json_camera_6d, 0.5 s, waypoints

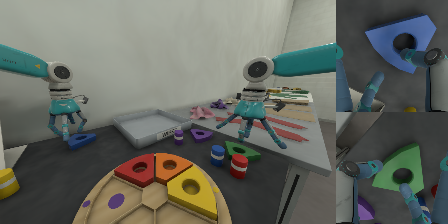R 262 86 382, 1 96 27, -75 18 -64, 36, tips 0 -25 123, 92 0 112, 0 25 123, -92 0 112. L -373 76 432, 1 96 27, 83 -15 54, 36, tips 0 24 123, 92 0 112, 0 -25 123, -94 0 110. Base. Camera 242, 0 -96 -27
{"right": {"position": [0.262, 0.086, 0.382], "rotation": [0.666, 0.194, -0.720, -0.746, 0.181, -0.641], "gripper": 0.036, "thumb": [0.000, -0.025, 0.123], "index": [0.092, 0.000, 0.112], "middle": [0.000, 0.025, 0.123], "ring": [-0.092, 0.000, 0.112]}, "left": {"position": [-0.373, 0.076, 0.432], "rotation": [-0.560, -0.218, 0.799, 0.829, -0.154, 0.538], "gripper": 0.036, "thumb": [0.000, 0.024, 0.123], "index": [0.092, 0.000, 0.112], "middle": [0.000, -0.025, 0.123], "ring": [-0.094, 0.000, 0.110]}, "base": [0.000, 0.000, 0.000]}

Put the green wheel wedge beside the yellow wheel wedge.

{"right": {"position": [0.260, 0.126, 0.396], "rotation": [0.666, 0.193, -0.720, -0.746, 0.181, -0.641], "gripper": 0.037, "thumb": [0.000, -0.025, 0.123], "index": [0.096, 0.000, 0.108], "middle": [0.000, 0.026, 0.123], "ring": [-0.096, 0.000, 0.108]}, "left": {"position": [-0.374, 0.114, 0.439], "rotation": [-0.560, -0.218, 0.799, 0.828, -0.153, 0.539], "gripper": 0.036, "thumb": [0.000, 0.025, 0.123], "index": [0.096, 0.000, 0.108], "middle": [0.000, -0.025, 0.123], "ring": [-0.097, 0.000, 0.108]}, "base": [0.000, 0.000, 0.000]}
